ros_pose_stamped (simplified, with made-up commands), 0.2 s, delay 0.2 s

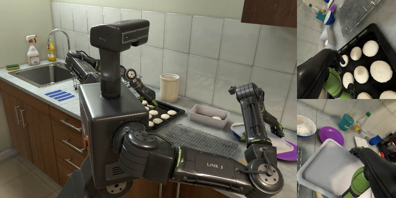R 556 -124 1074, 1 -1 -100, 100 -5 1, 96, tips 16 -26 115, 22 120 116, 4 120 117, -12 120 115, -28 112 97. L 342 469 956, 20 18 -96, -68 74 0, 38, tips 15 -10 114, 15 -83 115, 6 -44 74, -10 -41 66, -21 -39 59. Base. Camera -145 -723 1575, 35 85 -40, 93 -36 3
right_pose: {position: {x: 0.5564, y: -0.1235, z: 1.0738}, orientation: {x: 0.726, y: 0.687, z: 0.000, w: 0.005}}
right_gripper: {position: 0.0960}
right_thumb: {thumb_x: 0.0164, thumb_y: -0.0259, thumb_z: 0.1149}
right_index: {index_x: 0.0217, index_y: 0.1196, index_z: 0.1156}
right_middle: {middle_x: 0.0044, middle_y: 0.1197, middle_z: 0.1175}
right_ring: {ring_x: -0.0117, ring_y: 0.1196, ring_z: 0.1146}
right_little: {little_x: -0.0278, little_y: 0.1120, little_z: 0.0968}
left_pose: {position: {x: 0.3425, y: 0.4691, z: 0.9561}, orientation: {x: -0.360, y: 0.923, z: 0.047, w: 0.126}}
left_gripper: {position: 0.0379}
left_thumb: {thumb_x: 0.0151, thumb_y: -0.0105, thumb_z: 0.1141}
left_index: {index_x: 0.0146, index_y: -0.0831, index_z: 0.1151}
left_middle: {middle_x: 0.0062, middle_y: -0.0437, middle_z: 0.0745}
left_ring: {ring_x: -0.0103, ring_y: -0.0405, ring_z: 0.0659}
left_little: {little_x: -0.0213, little_y: -0.0391, little_z: 0.0595}
base: {forward: 0.0000, left: 0.0000, turn_left: 0.000}

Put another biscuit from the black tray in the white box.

right_pose: {position: {x: 0.5571, y: -0.1230, z: 1.0735}, orientation: {x: 0.726, y: 0.688, z: -0.001, w: 0.004}}
right_thumb: {thumb_x: 0.0132, thumb_y: -0.0230, thumb_z: 0.1160}
right_index: {index_x: 0.0223, index_y: 0.1106, index_z: 0.1196}
right_middle: {middle_x: 0.0045, middle_y: 0.1137, middle_z: 0.1192}
right_ring: {ring_x: -0.0115, ring_y: 0.1135, ring_z: 0.1174}
right_little: {little_x: -0.0277, little_y: 0.1121, little_z: 0.0971}
left_pose: {position: {x: 0.3337, y: 0.4686, z: 0.9543}, orientation: {x: -0.352, y: 0.927, z: 0.048, w: 0.123}}
left_gripper: {position: 0.0377}
left_thumb: {thumb_x: 0.0146, thumb_y: -0.0104, thumb_z: 0.1140}
left_index: {index_x: 0.0146, index_y: -0.0830, index_z: 0.1152}
left_middle: {middle_x: 0.0062, middle_y: -0.0437, middle_z: 0.0746}
left_little: {little_x: -0.0207, little_y: -0.0393, little_z: 0.0594}
base: {forward: -0.0001, left: 0.0000, turn_left: 0.000}
